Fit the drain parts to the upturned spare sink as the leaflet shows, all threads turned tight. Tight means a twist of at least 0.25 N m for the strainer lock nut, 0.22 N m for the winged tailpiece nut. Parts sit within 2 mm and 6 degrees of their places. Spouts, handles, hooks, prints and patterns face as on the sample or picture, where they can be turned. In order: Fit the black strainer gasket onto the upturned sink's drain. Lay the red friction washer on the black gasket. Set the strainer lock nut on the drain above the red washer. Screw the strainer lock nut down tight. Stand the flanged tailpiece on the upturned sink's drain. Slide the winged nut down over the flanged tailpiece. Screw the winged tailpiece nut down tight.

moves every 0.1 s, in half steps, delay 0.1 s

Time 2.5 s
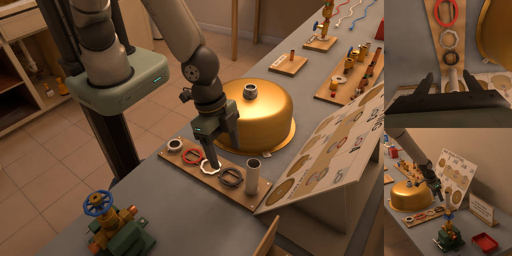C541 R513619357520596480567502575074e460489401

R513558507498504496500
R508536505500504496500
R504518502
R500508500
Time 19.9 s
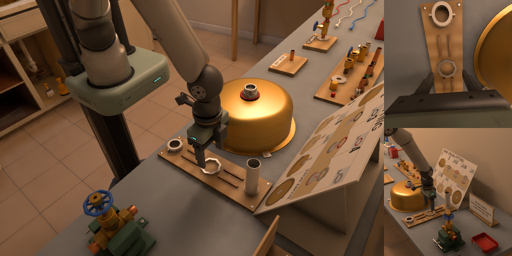C541 R502628368500600500563500578070e457495391

hold
hold
R500500500
hold
hold
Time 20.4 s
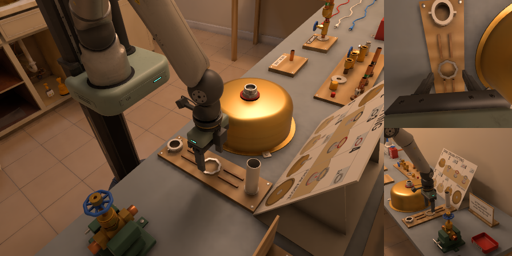C541 R502629368500600500563500577070e457495391

hold
R500508500
R500516500
R500526500
R498532502
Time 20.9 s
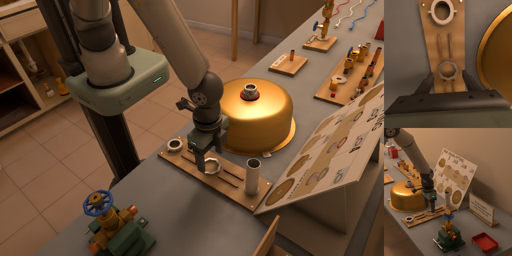C541 R502631368500600500563500577070e459497390

R498528500
R498520500
R500510500
R500504500
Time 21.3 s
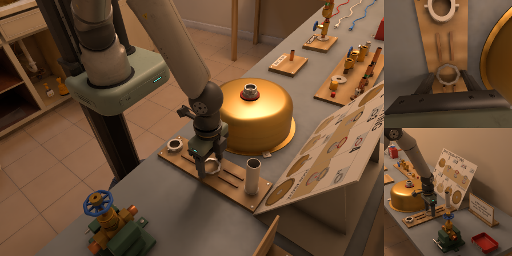C541 R502637368500600500563500578070e461500389

hold
R500500500500500500482
hold
hold
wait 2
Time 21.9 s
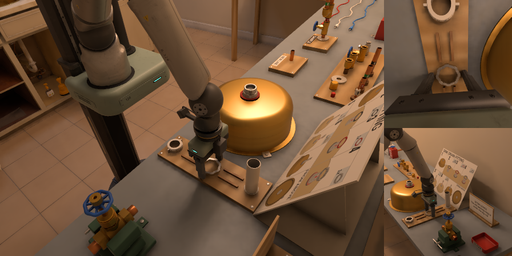C541 R502637368500600500563500577060e461500389

hold
hold
R500500500500500500492
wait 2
R500490500
R500478500500496500500
R500462502500482500500
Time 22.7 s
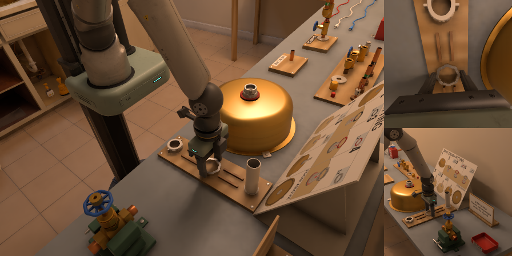C541 R502636368500600500563500578059e460499389

R504452504500466500500
R506444506500444500500
R505440508500424500500
R507432511500412500500
